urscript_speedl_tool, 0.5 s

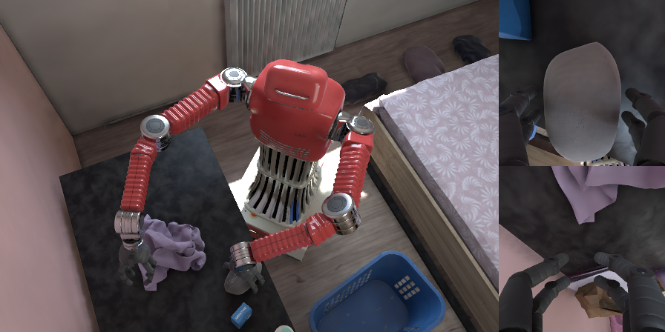R -340 1468 361, 0 87 -49, 100 0 -1, 34, tips 18 -25 147, 18 25 147, -18 25 147, -18 -25 147. L 2 1588 400, 0 100 0, -79 0 62, 117, tips 18 66 147, 18 -67 146, -18 -67 146, -18 67 146. Camera 2355, 1 88 47, 100 -2 0

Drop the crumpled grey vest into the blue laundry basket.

speedl(in_tool([0.000, 0.000, 0.000, 0.00, 0.00, 0.00]), a=5) # right
rq_move(186) # right
set_thumb([0.000, 0.000, 0.000]) # right
set_index([0.000, 0.000, 0.000]) # right
set_middle([0.000, 0.000, 0.000]) # right
set_ring([0.000, 0.000, 0.000]) # right
speedl(in_tool([0.000, -0.001, 0.002, 0.00, 0.00, 0.00]), a=5) # left
rq_move(23) # left
set_thumb([0.000, -0.005, 0.000]) # left
set_index([0.000, 0.004, 0.000]) # left
set_middle([0.000, 0.004, 0.000]) # left
set_ring([0.000, -0.004, 0.000]) # left
